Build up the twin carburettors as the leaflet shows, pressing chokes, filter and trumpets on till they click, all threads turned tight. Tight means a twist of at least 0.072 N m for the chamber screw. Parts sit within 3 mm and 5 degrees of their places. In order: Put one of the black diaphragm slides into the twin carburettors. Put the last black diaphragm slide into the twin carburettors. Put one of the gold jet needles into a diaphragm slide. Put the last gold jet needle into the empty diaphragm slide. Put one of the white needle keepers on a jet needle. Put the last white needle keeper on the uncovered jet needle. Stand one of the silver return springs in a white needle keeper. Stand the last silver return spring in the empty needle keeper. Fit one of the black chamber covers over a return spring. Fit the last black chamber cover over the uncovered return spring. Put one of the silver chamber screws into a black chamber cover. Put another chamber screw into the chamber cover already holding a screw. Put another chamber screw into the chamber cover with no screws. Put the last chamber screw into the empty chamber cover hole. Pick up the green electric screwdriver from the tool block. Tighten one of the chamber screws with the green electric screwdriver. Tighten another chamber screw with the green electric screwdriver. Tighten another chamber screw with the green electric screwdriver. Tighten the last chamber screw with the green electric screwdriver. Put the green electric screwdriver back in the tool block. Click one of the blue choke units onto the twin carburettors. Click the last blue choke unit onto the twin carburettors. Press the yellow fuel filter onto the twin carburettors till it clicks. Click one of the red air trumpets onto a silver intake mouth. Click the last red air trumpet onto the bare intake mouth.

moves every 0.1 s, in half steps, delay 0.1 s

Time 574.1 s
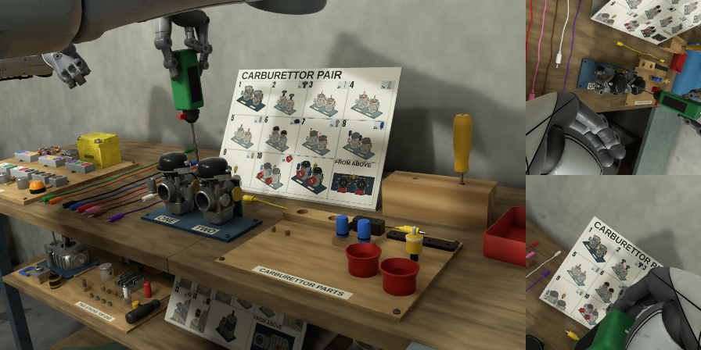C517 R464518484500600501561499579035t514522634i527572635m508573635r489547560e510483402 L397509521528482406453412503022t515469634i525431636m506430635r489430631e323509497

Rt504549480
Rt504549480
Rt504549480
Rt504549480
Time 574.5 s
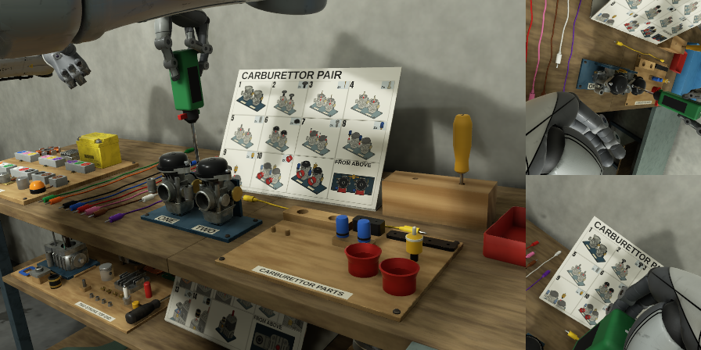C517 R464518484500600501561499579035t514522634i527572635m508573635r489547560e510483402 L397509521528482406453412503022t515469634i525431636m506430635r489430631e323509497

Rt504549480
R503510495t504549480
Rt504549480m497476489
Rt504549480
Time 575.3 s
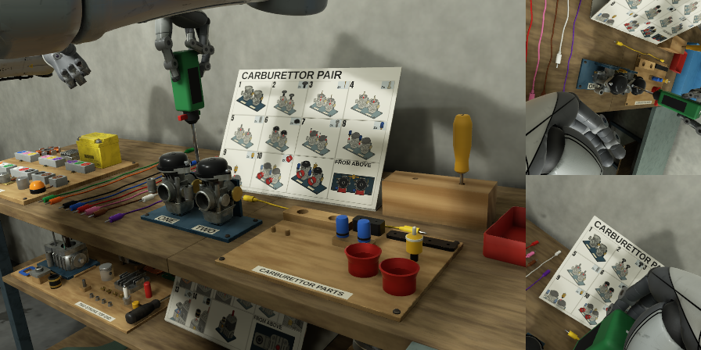C517 R464519484500600501561499579035t514521634i526573635m506573634r489547560e510483402 L397509521528482406453412503022t515469634i525431636m506430635r489430631e323509497

R503510495t504549480
Rt504549480
R501508496t504549480
Rt504549480
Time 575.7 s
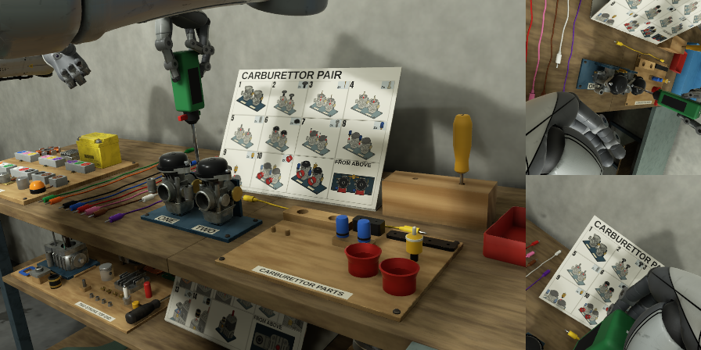C517 R464519484500600501561499579035t514521634i526573635m505573634r489547560e510483402 L397509521528482406453412503022t515469634i525431636m506430635r489430631e323509497

R501508498t504549480
Rt504549480
Rt504549480
Rt504549480i496476491
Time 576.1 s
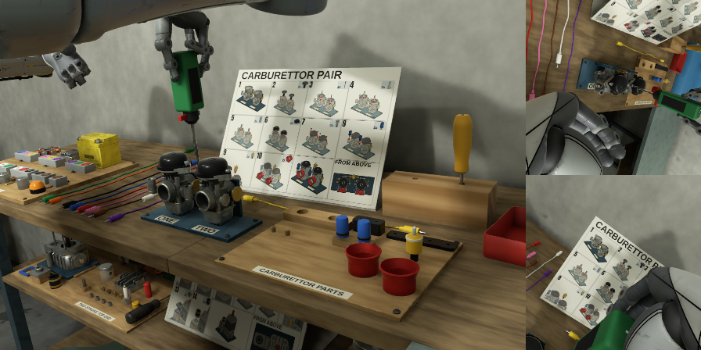C517 R464519484500600501560499580035t514521634i527572635m506573634r489547560e510484402 L397510521528482406453412503022t515469634i525431636m506430635r489430631e323509497

R505510495t503549480
Rt503549480
R503510495t503549480
Rt503549480
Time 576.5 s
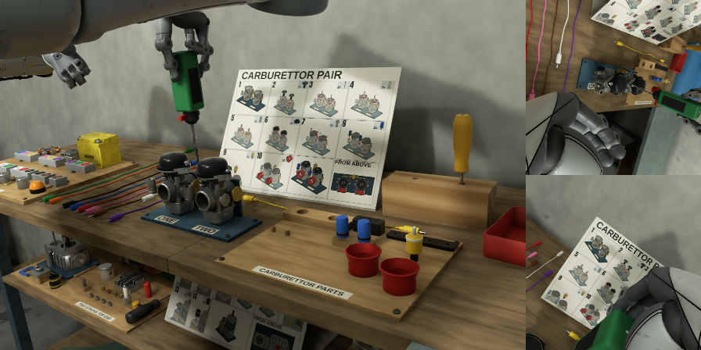C517 R464519484500600501560499580035t514521634i526572635m506573634r489547560e510484402 L397509521528482406453412503022t515469634i525431636m506430635r489430631e323509497

Rt503549480
Rt503549480
Rt503549480
Rt503549480
Rt503549480
Rt503549480
Rt503549480
Rt503549480
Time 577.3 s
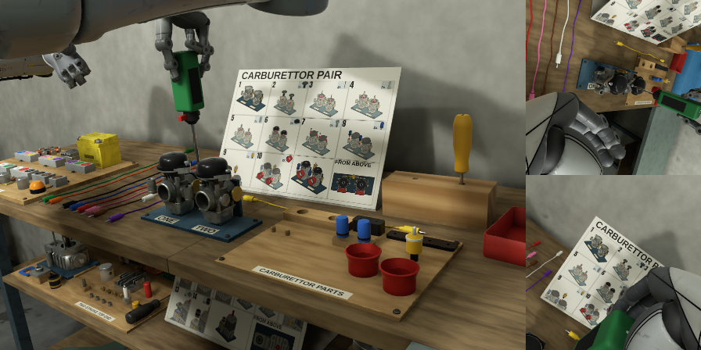C517 R464519484500600501560499580035t514521634i526572635m506573634r489547560e510484402 L397509521528482406453412503022t515469634i525431636m506430635r489430631e324509497

Rt503549480
Rt502549480
Rt502549480
Rt502549480
Rt502549480
Rt502549480
Rt502549480
Rt502549480
Rt502549480
Rt502549480
Rt502549480
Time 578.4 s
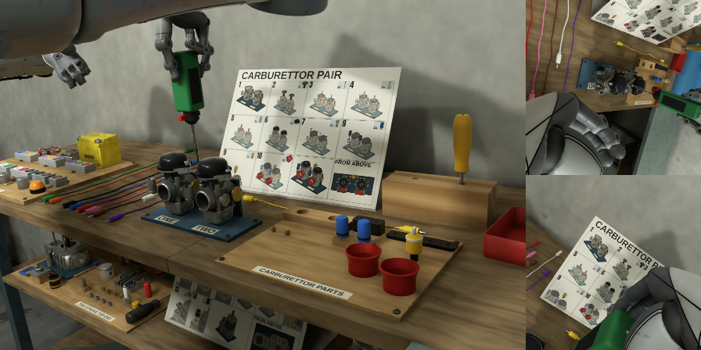C517 R464519484500600501561499579035t514521634i526572635m505573634r489547560e510484402 L397509521528482406453412503022t515469634i525431636m506430635r489430631e324509497

Rt501549480
Rt501549480
R501508498t501549480
R501504496500498500500t501549480
R501498496500494500500t501549480
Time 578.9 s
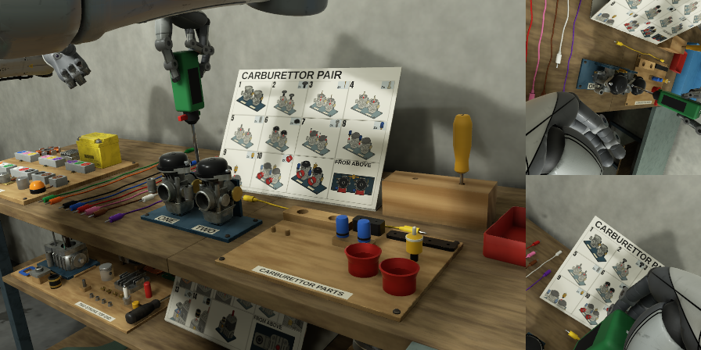C517 R464519484500600501561499579035t514521634i526573635m505573634r489547560e510484402 L397509521528482406453412503022t515469634i525431636m506430635r489430631e324509497

R501494496500492500500t501549480i497475491
R501490496500494500500t501549480
R501486496500496500500t501549480
R496482499t500549480
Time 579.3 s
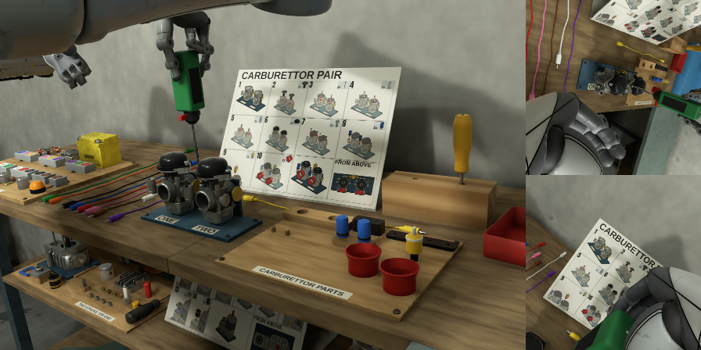C517 R465518484500600501557500582035t514521634i526573635m505573634r489547560e511483401 L398510521528482406453412503022t515469634i525431636m506430635r489430631e323509497

R485478506500502500500t500549480
R475478514500506500500t500549480
R468488522500510500500t500549480
R470498522500510500500t500549480
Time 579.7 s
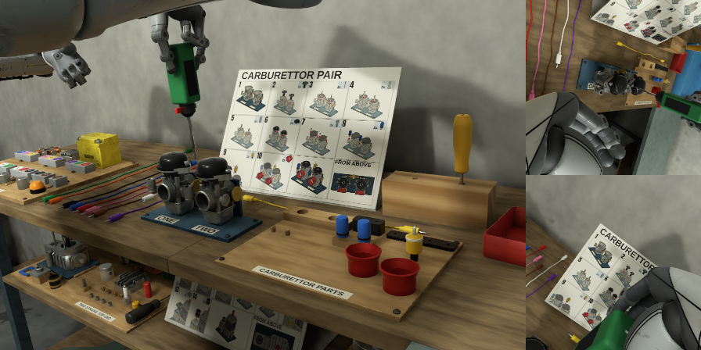C517 R461514486500600500559500581035t514521634i526573635m505573634r489547560e506480405 L397509521528482406453412503022t515469634i525431636m506430635r489430631e323509497

R484500510t500549480
Rt500549480
Rt500549480
Rt500549480
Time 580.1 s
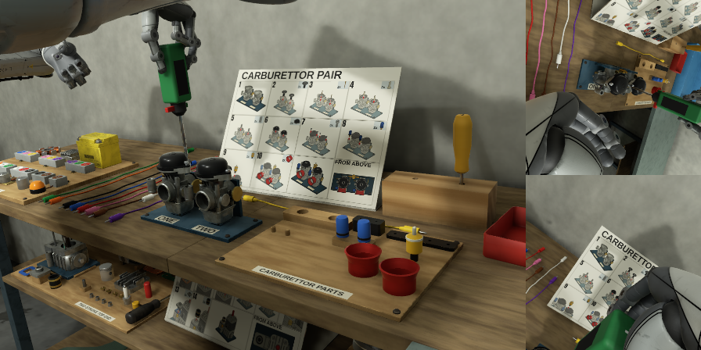C517 R458515489500600500562500579035t514521634i526573635m505573634r489547560e503480407 L397510521528482406453412503022t515469634i525431636m506430635r489430631e323509497

R498498499t499549480
R494500499t499549480
R494504499t499549480
R498506499t499549480
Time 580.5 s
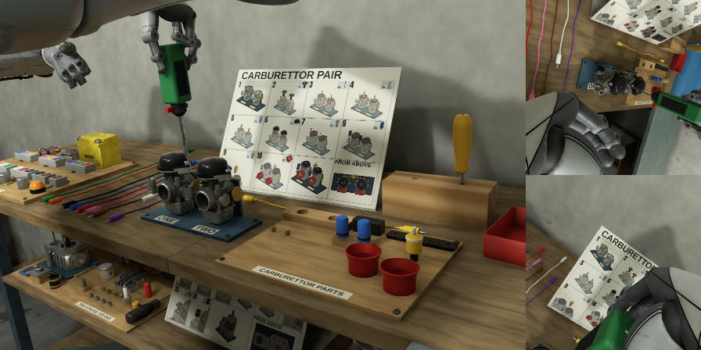C517 R457515489500600500562500579035t514521634i526573635m505573634r489547560e503480408 L397510521528482406453412503022t515469634i525431636m506430635r489430631e323509497

R499508496t499549480
R501510496t499549480
R501510496t499549480
R501512496t499549480
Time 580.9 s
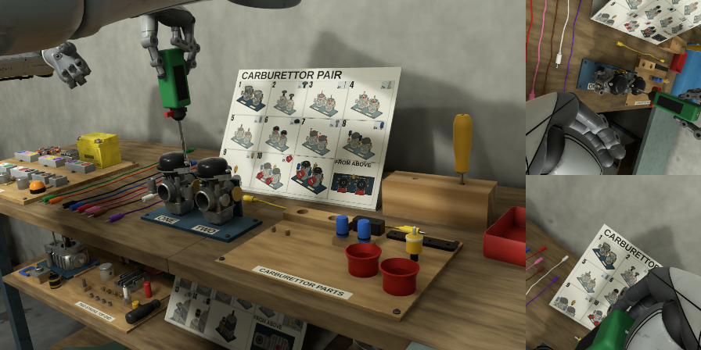C517 R457517490500600500561500579035t514521634i526573635m505573634r489547560e503481408 L397509521528482406453412503022t515469634i525431636m506430635r489430631e323508497

Rt498549480
R501510498t498549480m501477490
R502508500t498549480
Rt498549480
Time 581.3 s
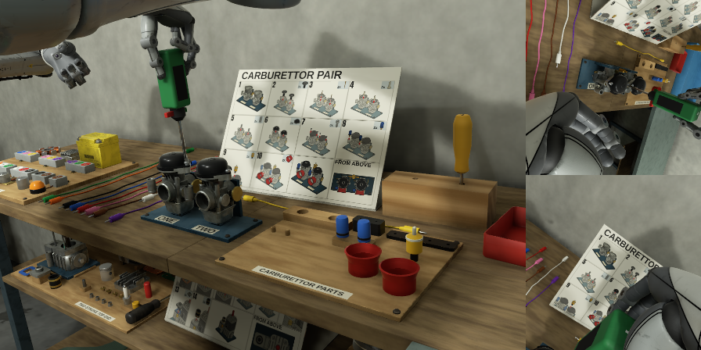C517 R457518489500600501561500579035t514521634i526573635m508573634r489547560e503481408 L397509521528482406453412503022t515469634i525431636m506430635r489430631e324509497

Rt498549480m498478491
R501508496t498549480m497479491
Rt498549480
Rt498548480
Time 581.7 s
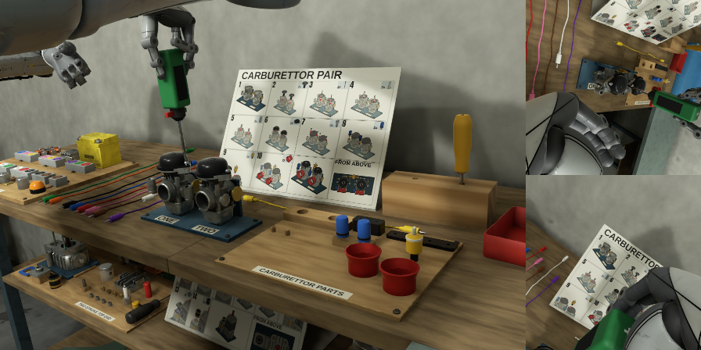C517 R457518490500600500561500579035t514521634i527572635m508573634r489547560e503481408 L397509521528482406453412503022t515469634i525431636m506430635r489430631e323509497

Rt498548480m498478491
R501508496t498548480
Rt498548480
Rt498549480
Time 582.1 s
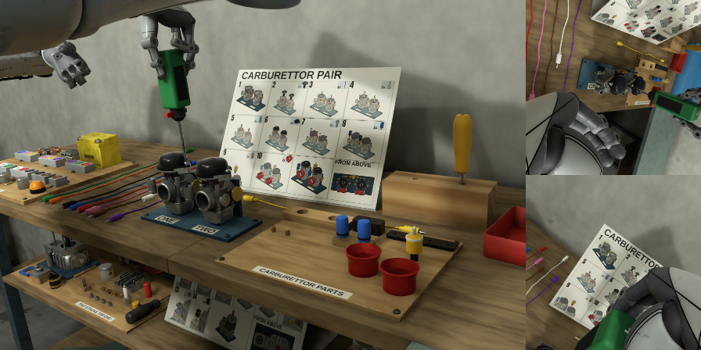C517 R457518489500600500561500579035t514521634i527572635m508573635r489547560e503481408 L397510521528482406453412503022t515469634i525431636m506430635r489430631e323509497

R501508498t499549480
Rt499548480
Rt499548480
Rt499548480
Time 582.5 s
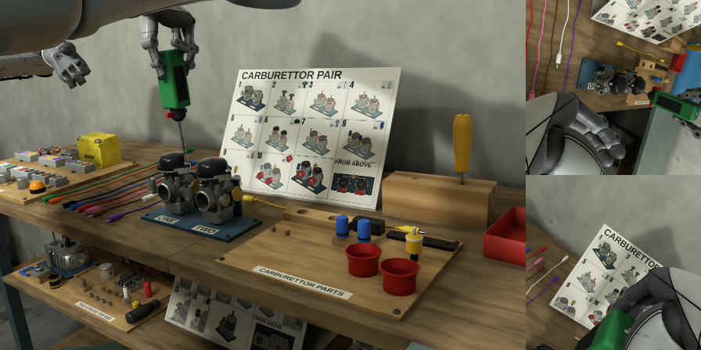C517 R457518490500600500561500579035t514521634i527572635m508573635r489547560e503481408 L397509521528482406453412503022t515469634i525431636m506430635r489430631e323509497

R501508496t499548480
R501510496t499548480
Rt499548480
Rt499548480
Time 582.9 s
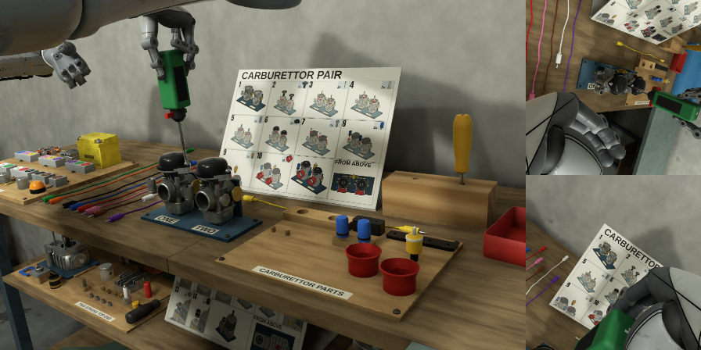C517 R457518489500600500561500579035t514521634i527572635m508573635r489547560e503481408 L397509521528482406453412503022t515469634i525431636m506430635r489430631e323509497

Rt499549480
R501510498t499548480
Rt499548480
Rt499548480
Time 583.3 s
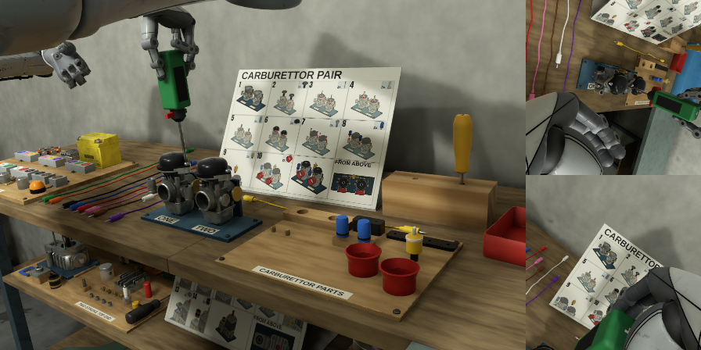C517 R457518490500600500561500579035t514521634i527572635m508573635r489547560e503481408 L397509521528482406453412503022t515469634i525431636m506430635r489430631e323509497

Rt499548480m498478490
Rt499548480
Rt499548480
Rt499549480
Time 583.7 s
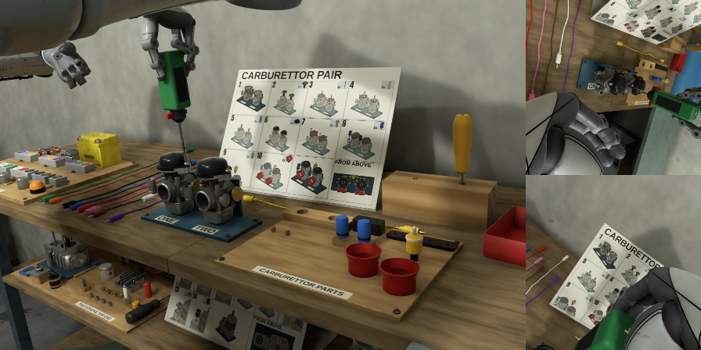C517 R457518490500600500561500579035t514521634i527572635m508573634r489547560e503481408 L397509521528482406453412503022t515469634i525431636m506430635r489430631e323509497

R501510496t499549480
Rt499548480
R501508498t499548480
Rt499549480
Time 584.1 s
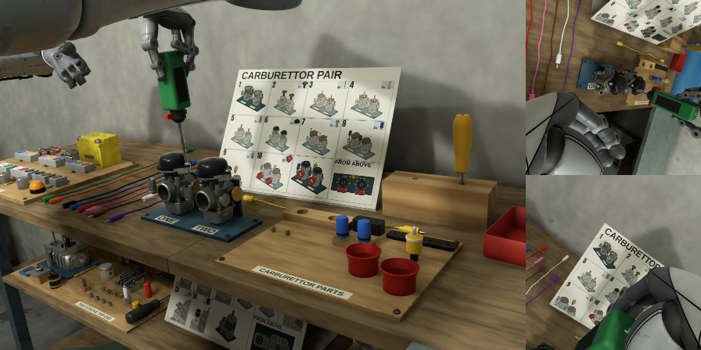C517 R457519489500600500561500579035t514521634i527572635m508573634r489547560e503482408 L397509521528482406453412503022t515469634i525431636m506430635r489430631e323509497

Rt499549480
Rt499549480
R501508496t499548480
Rt499549480
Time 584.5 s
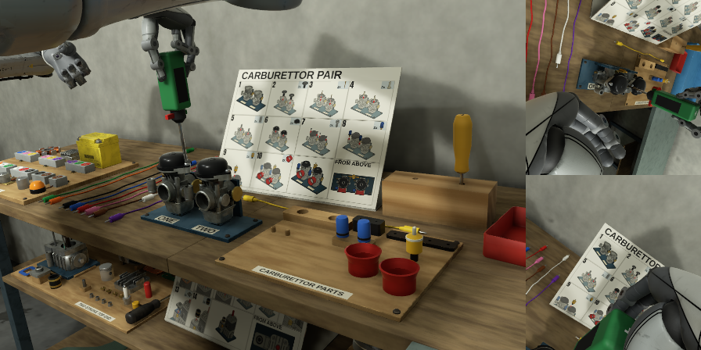C517 R457519490500600500561500579035t514521634i527572635m508573634r489547560e503482408 L397510521528482406453412503022t515469634i525431636m506430635r489430631e323509497

Rt499549480
R501510498t499549480
Rt499548480
Rt499548480
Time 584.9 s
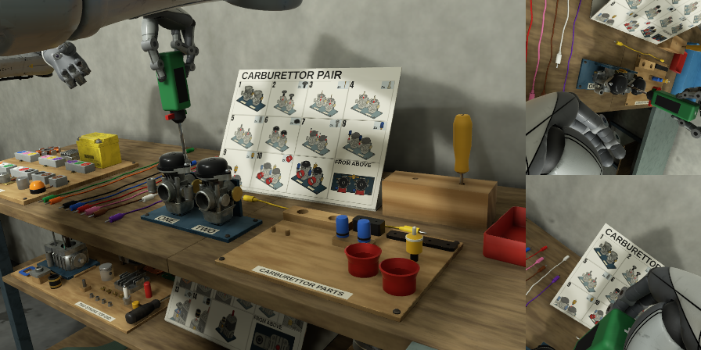C517 R457519490500600501561500579035t514522634i527572635m509574634r489547560e503482408 L397509521528482406453412503022t515469634i525431636m506430635r489430631e323509497

Rt499548480
Rt499548480
R501508494t500548480
Rt500548480
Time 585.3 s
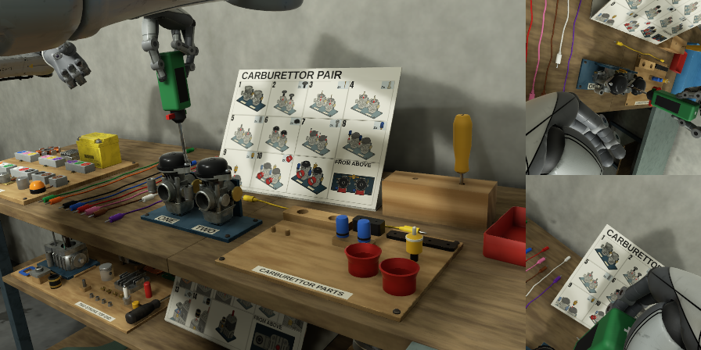C517 R457519490500600500560500580035t514522634i528572635m509574634r489547560e503482408 L397509521528482406453412503022t515469634i525431636m506430635r489430631e323509497

R501510496t500548480
Rt500548480
Rt500548480
R501512496t500548480
Rt500548480
Rt500548480
Rt500548480
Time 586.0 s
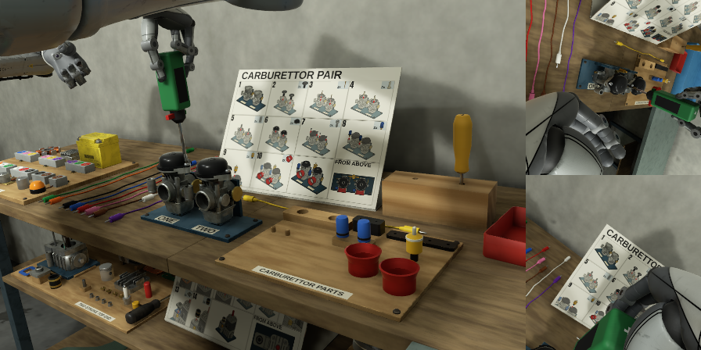C517 R457519489500600501560500580035t514522634i528572635m509574634r489547560e503482408 L397509521528482406453412503022t515469634i525431636m506430635r489430631e323509497

R503510497t501548480
Rt501548480
Rt501548480
Rt501548480
Rt501548480
Rt501548480
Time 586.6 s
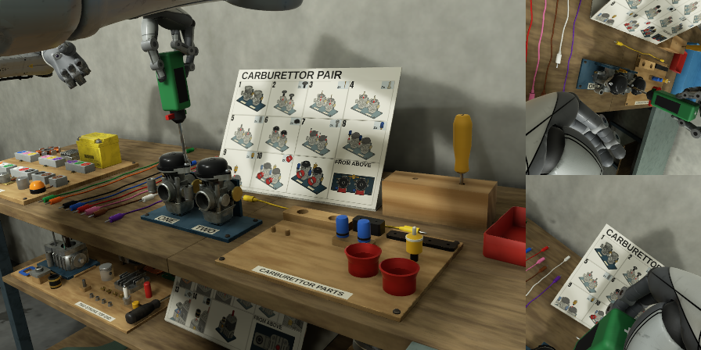C517 R457519490500600501560500580035t514522634i527572635m509574634r489547560e503482408 L397509521528482406453412503022t515469634i525431636m506430635r489430631e324509497

Rt501548480
Rt501548480
Rt501548480
Rt501548480
Rt501548480
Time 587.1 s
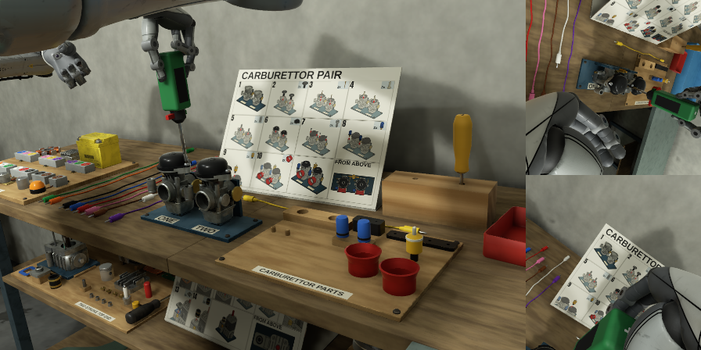C517 R457519490500600501561500579035t514522634i527572635m509574634r489547560e503482408 L397509521528482406453412503022t515469634i525431636m506430635r489430631e324509497

Rt502548480
Rt502548480
Rt502548480
Rt502548480
Rt502548480
R501508498500500500500t502548480
R501502498500496500500t502548480
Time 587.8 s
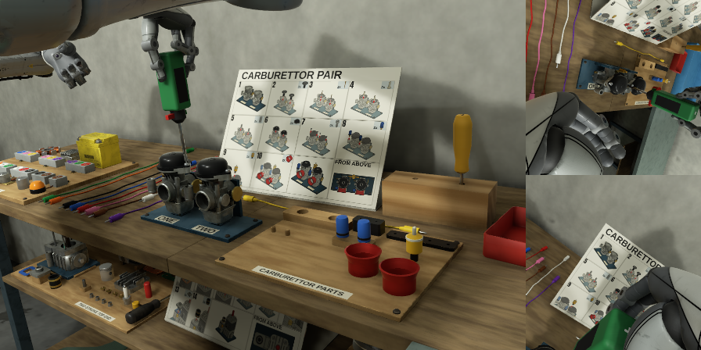C517 R457519490500600501561500579035t514522634i527572635m509574634r489547560e503482408 L397509521528482406453412503022t515469634i525431636m506430635r489430631e324509497

R501498496498494500500t502548480
R501496496498494500500t502548480
R501490496500494500500t502548480
R501486496t502548480
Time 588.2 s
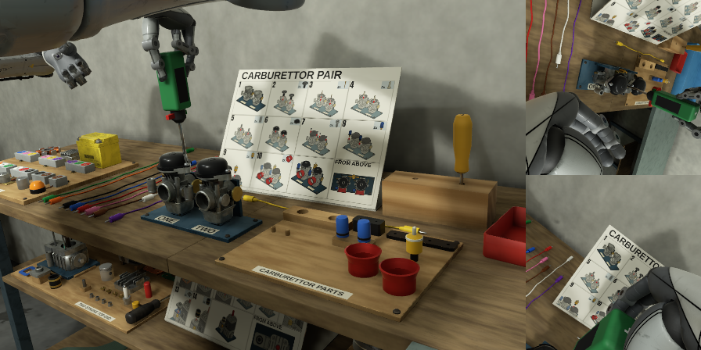C517 R457519490500600500557500582035t514522634i527573635m508574634r489547560e504481407 L398510522528482406453412503022t515469634i525431636m506430635r489430631e323509497

R497478497500498500500t502548480
R496466499t502548480
R480464511500502500500t502548480
R457476527500506500500t502548480
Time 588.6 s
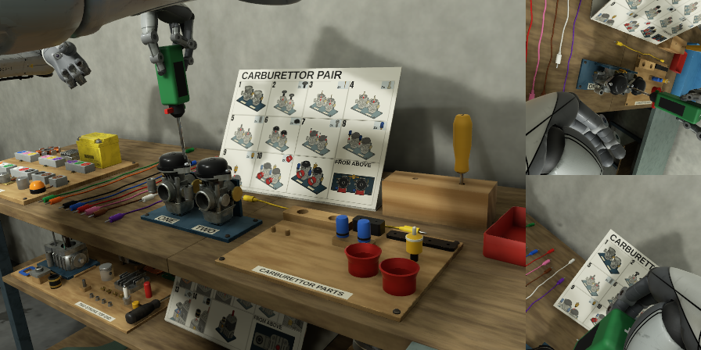C517 R456514490500600500556500583035t514522634i527573635m508574634r489547560e502478409 L397509521528482406453412503022t515469634i525431636m506430635r489430631e323509497

R442490539502508500500t502548480m498477490
R438498542502508500500t502548480e432500543
R452504532502506500500t502548480
R473514517t503548480
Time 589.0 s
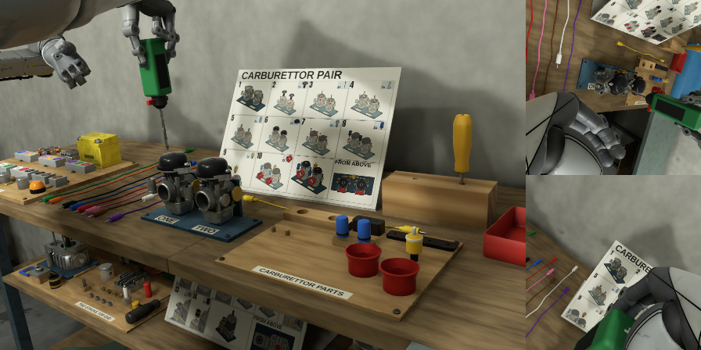C517 R444513499500600499560500580035t514522634i527573635m509574634r489547560e489476417 L397510522528482406453412503022t515469634i525431636m506430635r489430631e323509497

R489514505t503548480
Rt503548480
Rt503548480
Rt503548480
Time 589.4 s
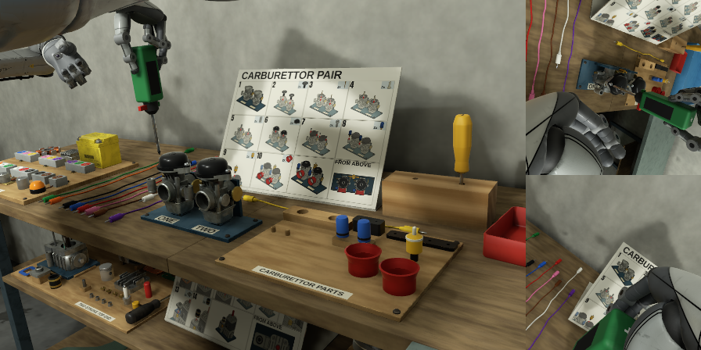C517 R442515501500600500561500579035t514522634i527573635m509574634r489547560e487477418 L398509521528482406453412503022t515469634i525431636m506430635r489430631e323509497

Rt503548480
R501500498t503548480
R501504498t503548480
R501508496t503548480
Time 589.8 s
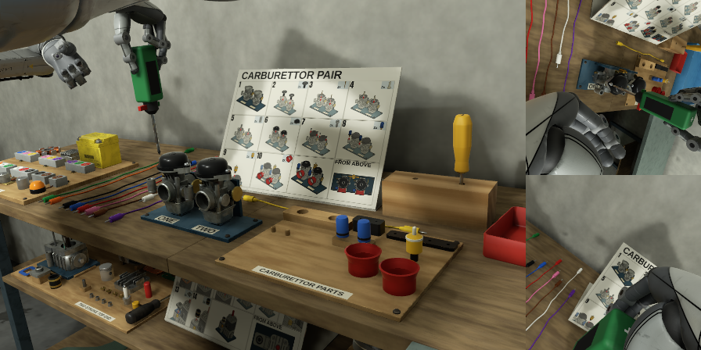C517 R442516501500600500561500579035t514522634i527573635m509574634r489547560e487478418 L397510521528482406453412503022t515469634i525431636m506430635r489430631e323509497

R501510496t503548480
R501508496t504548480
R501506496t504548480
R501508496t504548480
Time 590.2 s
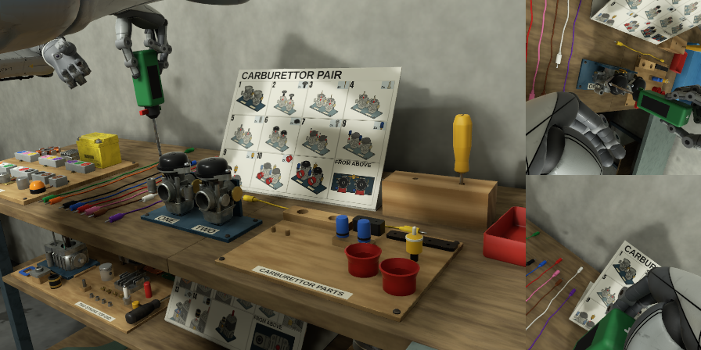C517 R442517501500600500561500579035t514522634i527573635m509574634r489547560e487479418 L397509521528482406453412503022t515469634i525431636m506430635r489430631e323509497

R501508498t504548480
R501510498t504548480
Rt504548480
Rt504548480
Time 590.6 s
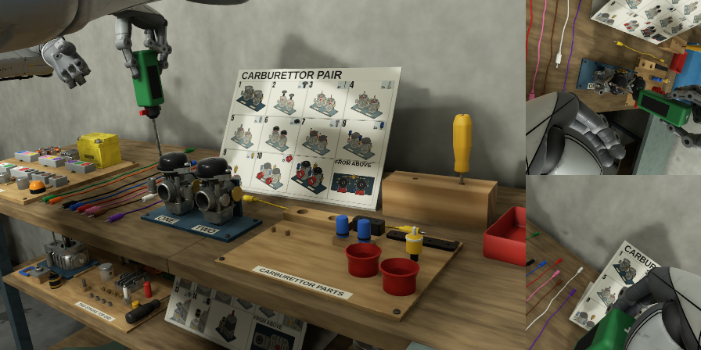C517 R442518501500600501561499579035t514522634i527573635m509574634r489547560e487479418 L397509521528482406453412503022t515469634i525431636m506430635r489430631e323509497

Rt504548480
Rt504548480
Rt504548480
R501510498t504548480
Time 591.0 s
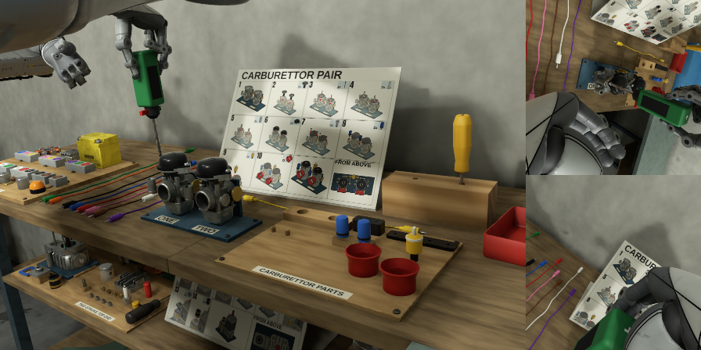C517 R442518501500600501561499579035t514522634i527573635m509574634r489547560e487479418 L397510521528482406453412503022t515469634i525431636m506430635r489430631e323509497

Rt505548480
Rt505548480
Rt505548480
Rt505548480m496476490
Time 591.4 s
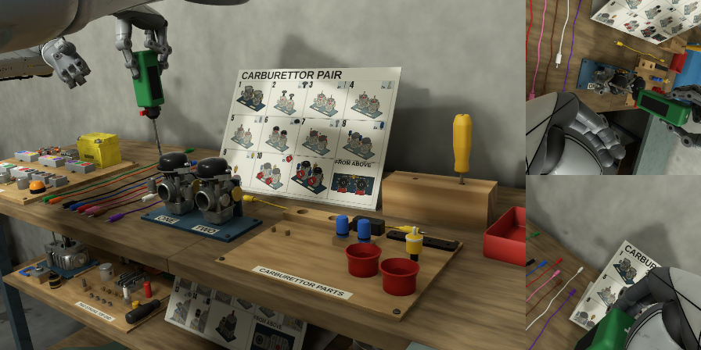C517 R442518501500600501561500579035t514522634i527573635m509574634r489547560e487479418 L397509521528482406453412503022t515469634i525431636m506430635r489430631e323509497

Rt505548480
Rt505548480
Rt505548480
Rt505548480
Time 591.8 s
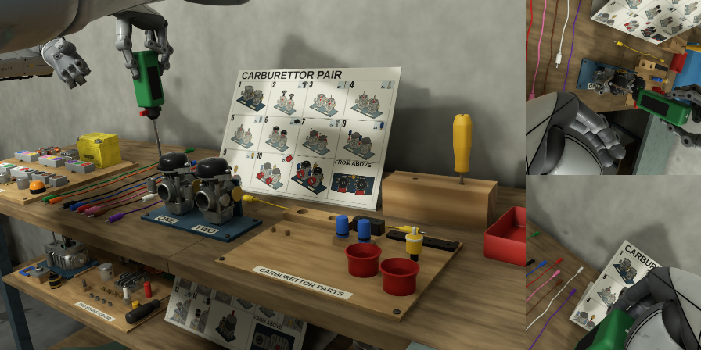C517 R442518501500600501561500579035t514522634i526573635m506573634r489547560e487479418 L397509521528482406453412503022t515469634i525431636m506430635r489430631e323509497

Rt505548480
Rt505548480
R501510496t505548480i496474490
Rt505548480
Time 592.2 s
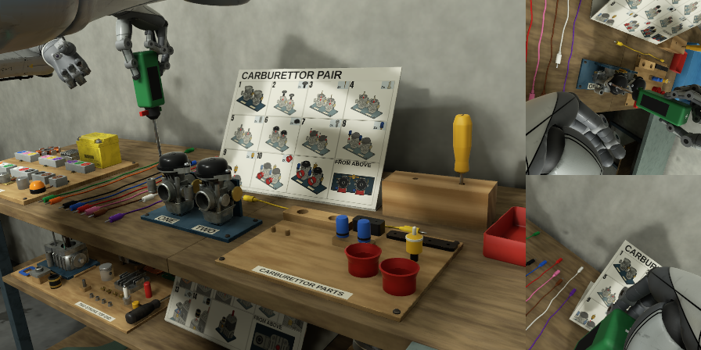C517 R442518501500600501561500579035t514522634i526573635m506573634r489547560e487479418 L397509521528482406453412503022t515469634i525431636m506430635r489430631e323509497

Rt505548480
Rt505548480m500477490
Rt505548480
Rt504548480
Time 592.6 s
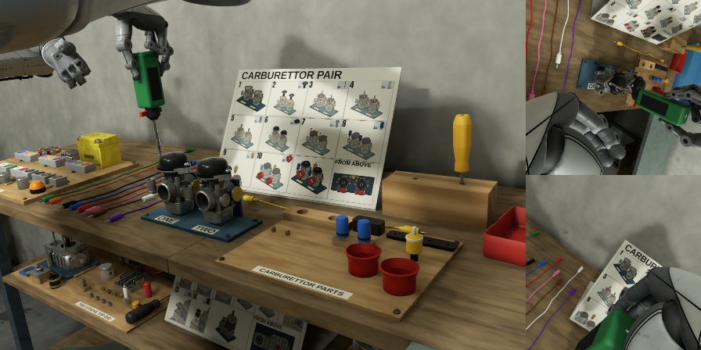C517 R442518501500600501561499579035t514522634i526573635m507573634r489547560e488479418 L397509521528482406453412503022t515469634i525431636m506430635r489430631e323509497

R501510496t504548480
Rt504548480
Rt504548480
Rt504548480
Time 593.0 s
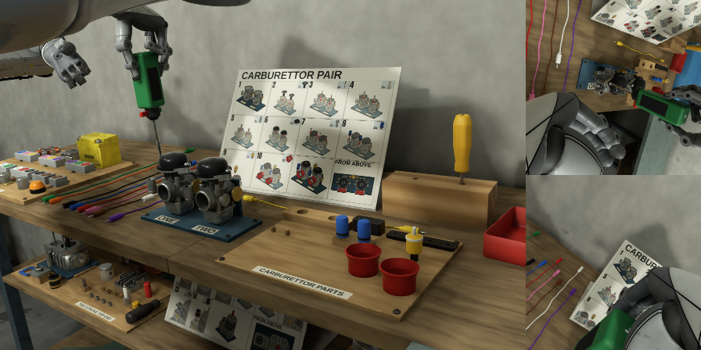C517 R442518501500600501561499579035t514522634i526573635m508573634r489547560e488479418 L397509521528482406453412503022t515469634i525431636m506430635r489430631e323509497

Rt504548480
Rt504548480
Rt504548480
R500510498t504548480
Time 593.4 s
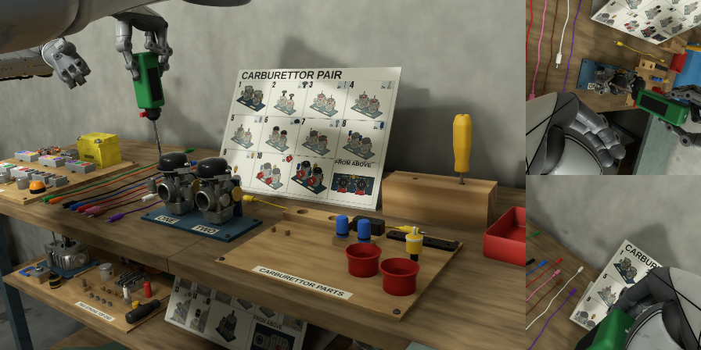C517 R442519501500600501561499579035t514522634i526573635m508573634r489547560e488479418 L397509521528482406453412503022t515469634i525431636m506430635r489430631e323509497

Rt504548480
R501510496t504548480
Rt504548480
Rt504548480
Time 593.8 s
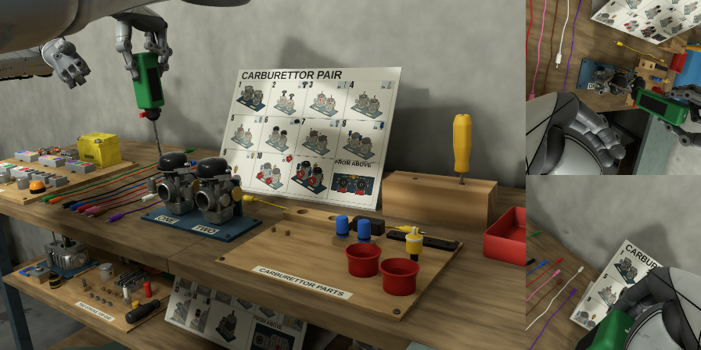C517 R442519501500600501561499579035t514522634i526573635m508573634r489547560e488479418 L397509521528482406453412503022t515469634i525431636m506430635r489430631e323509497

Rt504548480
Rt504548480
Rt504548481i496475491
R501510496t504548481
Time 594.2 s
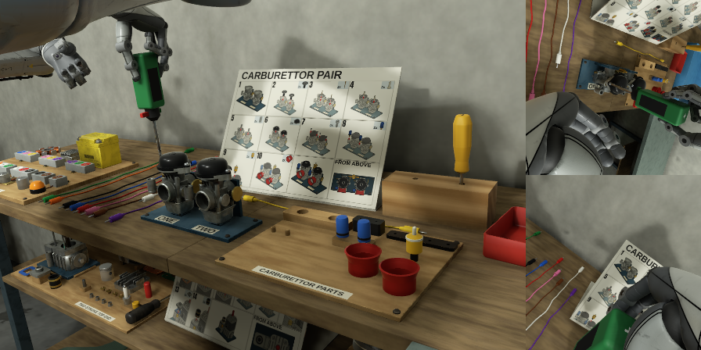C517 R442519502500600501560499580035t514522634i527572635m509574635r489547560e488479418 L397510521528482406453412503022t515469634i525431636m506430635r489430631e323509497

Rt504548480
Rt504548480
Rt504548480
Rt504548480
Rt504548480
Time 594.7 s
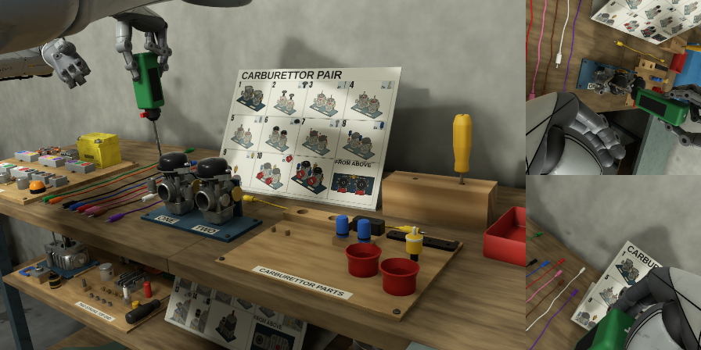C517 R442519501500600501560499580035t514522634i526572635m509574635r489547560e488479418 L397509521528482406453412503022t515469634i525431636m506430635r489430631e323509497

Rt505548480
Rt505548480
Rt505548480m497476489
Rt505548480
Rt505548480
Rt505548481
Rt505548481
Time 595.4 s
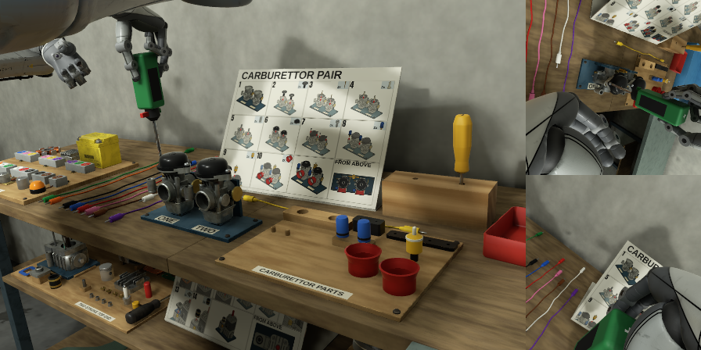C517 R442519501500600501560499580035t514522634i526572635m508574634r489547560e488480418 L397509521528482406453412503022t515469634i525431636m506430635r489430631e323509497

Rt505548481
Rt505548481
Rt505548481
Rt505548480
Rt505548480
Rt505548480
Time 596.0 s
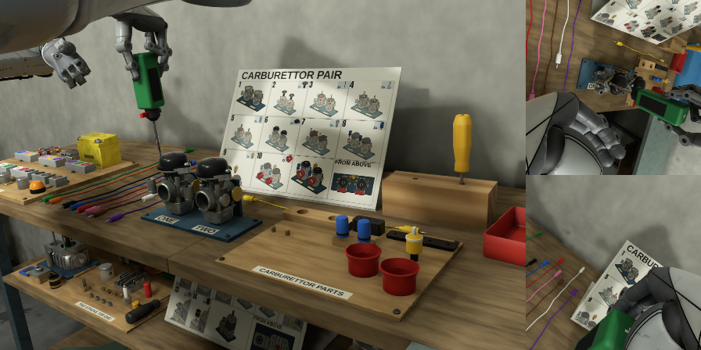C517 R442519501500600501560499580035t514522634i526572635m508573634r489547560e488479418 L397509521528482406453412503022t515469634i525431636m506430635r489430631e324509497

Rt505548481
Rt505548481
Rt505548480
Rt505548480
Rt505548480
Rt505548480
Rt505548480
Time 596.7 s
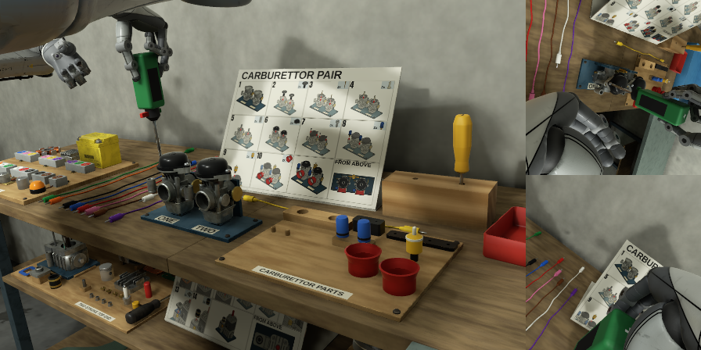C517 R442519501500600501560500580035t514522634i526572635m508573634r489547560e488479418 L397509521528482406453412503022t515469634i525431636m506430635r489430631e324509497

Rt505548480
Rt505548480
Rt505548480
R501506496498498500500t505548480
R501502496498494500500t505548480
R501498496500494500500t505548480
R501494496500496500500t505548480m498477490
